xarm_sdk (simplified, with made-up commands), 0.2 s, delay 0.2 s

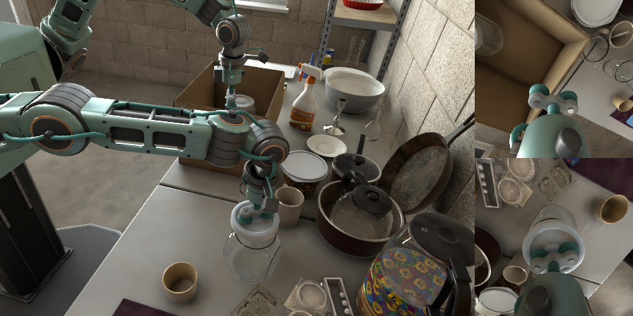R 723 -41 911, -1 -1 -100, -81 -59 1, 0. L 574 270 1009, 2 -1 -100, 29 -96 1, 40. Camera 776 -494 1411, -17 78 -61, 96 26 6
right.set_servo_cartesian([722.7, -40.7, 910.8, 179.4, 0.1, -53.6])
right.set_gripper_position(0)
left.set_servo_cartesian([574.0, 270.1, 1009.1, 179.2, -0.8, 16.8])
left.set_gripper_position(850)

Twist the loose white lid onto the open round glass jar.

right.set_servo_cartesian([729.8, -41.9, 903.8, 179.8, -0.1, -53.1])
left.set_servo_cartesian([573.4, 270.1, 1009.7, 179.2, -0.8, 16.8])
